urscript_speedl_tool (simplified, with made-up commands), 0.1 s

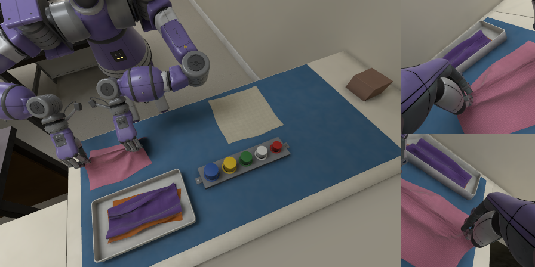R -486 609 298, 1 100 -2, 31 -2 -95, 0, tips 14 51 120, 22 57 126, 4 59 123, -12 55 122. L -315 611 351, 1 100 -2, -31 2 95, 0, tips 16 -50 120, 20 -63 124, 4 -61 123, -12 -61 122. Base. Camera 674, -7 84 53, 100 9 0

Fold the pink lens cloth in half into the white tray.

right: speedl(in_tool([0.003, 0.010, -0.101, -0.03, 0.00, -0.02]), a=5)
right: rq_move(255)
right: set_thumb([0.000, 0.000, 0.000])
right: set_index([0.000, 0.000, 0.000])
right: set_middle([0.000, 0.000, 0.000])
right: set_ring([0.000, 0.000, 0.000])
left: speedl(in_tool([-0.001, -0.005, -0.096, 0.00, 0.00, 0.00]), a=5)
left: rq_move(255)
left: set_thumb([0.000, 0.000, 0.000])
left: set_index([0.000, 0.000, 0.000])
left: set_middle([0.000, 0.000, 0.000])
left: set_ring([0.000, 0.000, 0.000])
set_base([0.000, 0.000, 0.00])
